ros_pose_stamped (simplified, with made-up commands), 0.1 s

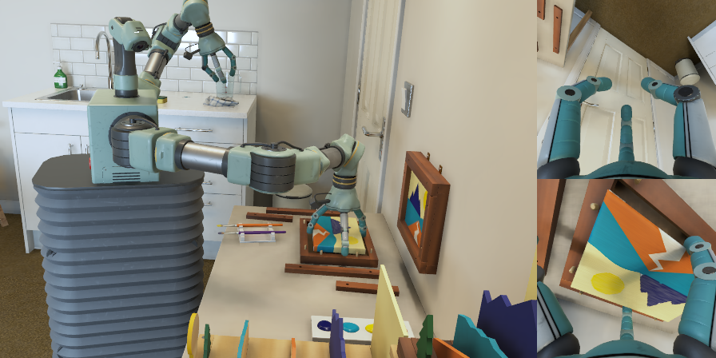R 562 -287 38, 1 1 -100, 25 97 1, 142, tips 0 -109 127, 75 44 143, -67 40 146. L 333 280 392, 40 8 -91, -70 67 -24, 47, tips 0 32 147, 27 -16 146, -27 -16 146. Base. Camera 79 -1412 593, 23 92 -31, 97 -23 4
right_pose: {position: {x: 0.5617, y: -0.2872, z: 0.0377}, orientation: {x: 0.128, y: 0.992, z: 0.007, w: 0.005}}
right_gripper: {position: 0.1421}
right_thumb: {thumb_x: 0.0000, thumb_y: -0.1087, thumb_z: 0.1271}
right_index: {index_x: 0.0751, index_y: 0.0440, index_z: 0.1433}
right_middle: {middle_x: -0.0675, middle_y: 0.0404, middle_z: 0.1464}
left_pose: {position: {x: 0.3328, y: 0.2801, z: 0.3919}, orientation: {x: -0.405, y: 0.891, z: -0.045, w: 0.202}}
left_gripper: {position: 0.0473}
left_thumb: {thumb_x: 0.0000, thumb_y: 0.0317, thumb_z: 0.1466}
left_index: {index_x: 0.0273, index_y: -0.0159, index_z: 0.1465}
left_middle: {middle_x: -0.0273, middle_y: -0.0159, middle_z: 0.1465}
base: {forward: 0.0000, left: 0.0000, turn_left: 0.000}

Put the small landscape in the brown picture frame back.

right_pose: {position: {x: 0.5619, y: -0.2867, z: 0.0333}, orientation: {x: 0.129, y: 0.992, z: 0.007, w: 0.004}}
right_thumb: {thumb_x: 0.0000, thumb_y: -0.1094, thumb_z: 0.1277}
right_index: {index_x: 0.0637, index_y: 0.0423, index_z: 0.1473}
right_middle: {middle_x: -0.0553, middle_y: 0.0389, middle_z: 0.1492}
left_pose: {position: {x: 0.3327, y: 0.2801, z: 0.3919}, orientation: {x: -0.405, y: 0.891, z: -0.045, w: 0.202}}
left_gripper: {position: 0.0472}
left_index: {index_x: 0.0272, index_y: -0.0162, index_z: 0.1470}
left_middle: {middle_x: -0.0273, middle_y: -0.0162, middle_z: 0.1470}
base: {forward: 0.0000, left: 0.0001, turn_left: 0.000}
